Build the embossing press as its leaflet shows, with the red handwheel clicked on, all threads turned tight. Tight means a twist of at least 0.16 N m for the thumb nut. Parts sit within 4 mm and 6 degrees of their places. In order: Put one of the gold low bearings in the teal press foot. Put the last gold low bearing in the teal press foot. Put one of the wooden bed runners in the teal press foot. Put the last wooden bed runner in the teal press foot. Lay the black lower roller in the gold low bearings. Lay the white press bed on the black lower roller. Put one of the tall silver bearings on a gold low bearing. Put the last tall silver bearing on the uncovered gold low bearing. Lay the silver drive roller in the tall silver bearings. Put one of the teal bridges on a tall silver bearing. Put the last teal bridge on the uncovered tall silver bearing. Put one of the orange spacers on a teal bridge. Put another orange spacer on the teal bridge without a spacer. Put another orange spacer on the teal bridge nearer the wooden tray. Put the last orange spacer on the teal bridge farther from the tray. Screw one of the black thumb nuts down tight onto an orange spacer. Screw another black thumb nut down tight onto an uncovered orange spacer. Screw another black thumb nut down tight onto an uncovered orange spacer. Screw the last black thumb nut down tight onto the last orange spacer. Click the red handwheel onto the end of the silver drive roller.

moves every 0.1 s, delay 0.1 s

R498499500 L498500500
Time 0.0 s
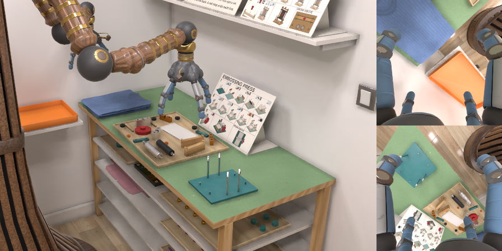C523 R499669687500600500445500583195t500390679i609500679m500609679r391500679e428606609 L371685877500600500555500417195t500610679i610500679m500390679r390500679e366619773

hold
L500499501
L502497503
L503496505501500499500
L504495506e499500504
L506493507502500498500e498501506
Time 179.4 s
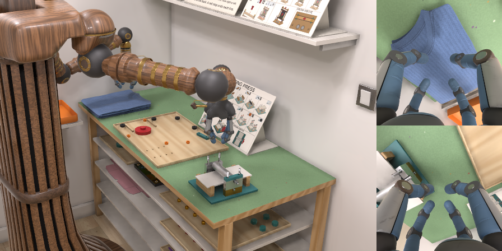C523 R534721725500600499576501565039t500471679i529501679m500530679r471500678e519627621 L415724907500600500563500422070t500545679i545500679m500455679r455500679e335691851

R489508553501516500500e516515550
R488509553501516499500e513517552
R489509553501516499500e510516553
R489510553501515500500e507515553
R489510553501515500500e504515554
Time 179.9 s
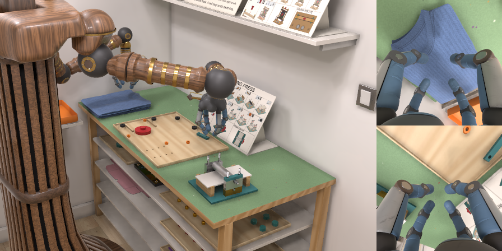C523 R528726756499600499593501538039t500471679i529501679m500530679r471500678e527635650 L415724907500600500563500422070t500545679i545500679m500455679r455500679e335691851

R489510553501516499500e501514554
R489510552501516499500e498514554
R490510552501515499500e495513554
R490511552501515499500e492513553
R490514548501514499500e489514549
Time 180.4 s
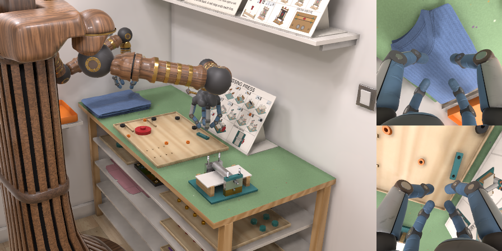C523 R522732786499600499600501508039t500471679i529501679m500530679r471500678e527642681 L415724907500600500563500422070t500545679i545500679m500455679r455500679e335691851

R492518540501512499500e488514541
R496520524502507499500e490515527
R499519509502503499500e494512510
R500512500
hold
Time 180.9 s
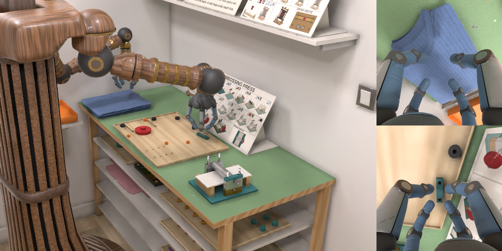C523 R519742801500600499600500492039t500471679i529501679m500530679r471500678e522649699 L415724907500600500563500422070t500545679i545500679m500455679r455500679e335691851

hold
hold
hold
hold
R501499498
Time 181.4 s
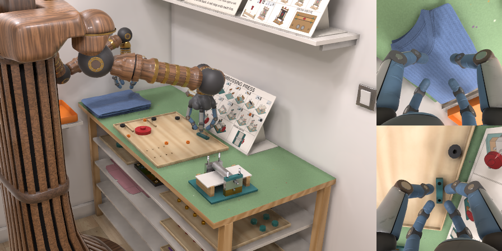C523 R519743801500600500600500492039t500471679i529501679m500530679r471500678e522649699 L415724907500600500563500422070t500545679i545500679m500455679r455500679e335691851

R501499497
hold
hold
hold
R500510498
R501521497
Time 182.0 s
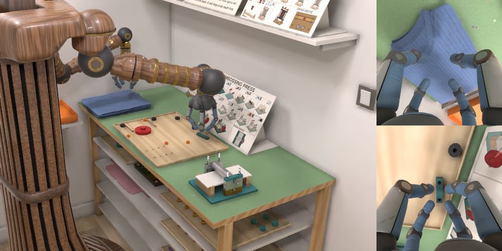C523 R519743801500600500600500492039t500471679i529501679m500530679r471500678e522649698 L415724907500600500563500422070t500545679i545500679m500455679r455500679e335691851

R500523497
R500518498500500500500
R500510499
Ri501499500
Rt500499501m500501501r499500501
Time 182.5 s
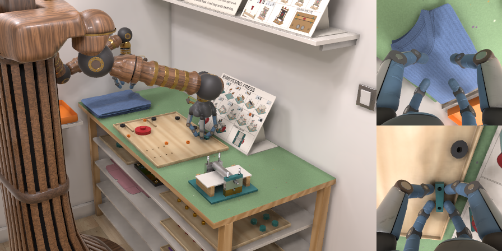C523 R520752801500600500600500492038t500471678i529501678m500529678r471500678e520655699 L415724907500600500563500422070t500545679i545500679m500455679r455500679e335691851

Ri502499501
Rt500501501i499500501m500499501r501500501
Rt500504501i496500501m500496501r504500501
R500503498t500505500r505500500
Rt500506500i494500500m500494500r506500500
Rt500506500i494500500m500494500r506500500
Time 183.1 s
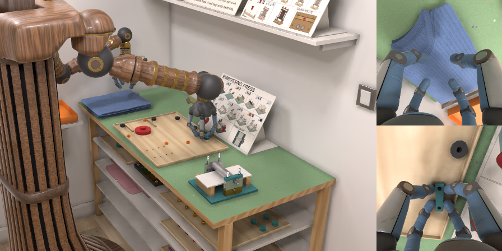C523 R520752801500600500600500492033t500474679i527500679m500526679r474500679e520655699 L415724907500600500563500422070t500545679i545500679m500455679r455500679e335691851

Rt500502499i497500499m500497499r503500499
Rt500505497i493500496m500492496r507500496
Rt500508495i488500493m500488493r512500493
R499502498t500509495i487499493m500487493r513501493
R500492498m498489494r511503494e501494502
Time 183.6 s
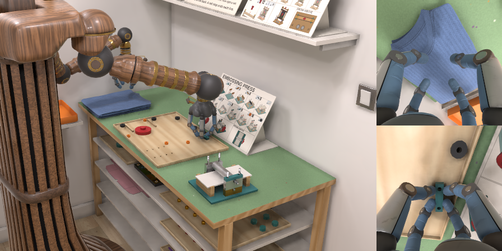C523 R520752801500600500600500492025t500478678i523501678m501522678r478498678e520655699 L415724907500600500563500422070t500545679i545500679m500455679r455500679e335691851

R501480497i491495495r509504495e504487500
R501469495500499500500i491493496m495492496r508505496e506483496
R500464490500496500500e507482491
R501464477500491500500e509483480
R502467463500487500500i491492495m494492496r508506496e511482466
